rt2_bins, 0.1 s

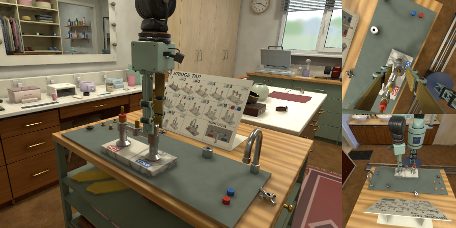R 805 -235 1020, 0 0 -100, -97 -25 0, 49. Camera 323 -681 1257, 75 59 -30, 63 -78 4

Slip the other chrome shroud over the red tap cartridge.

0 132 125 144 128 128 132 180
